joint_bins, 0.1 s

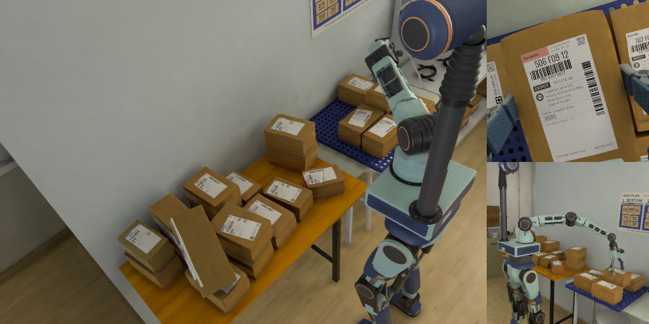R joints 36 78 -38 45 30 50 32, 472 -603 889, 0 -32 -95, -100 1 0, 122. Torso joints 452. Base. Camera -325 888 2027, 60 -41 -68, -68 -72 -16

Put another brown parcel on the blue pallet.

130 134 129 123 128 127 130 216 128 128 128 128
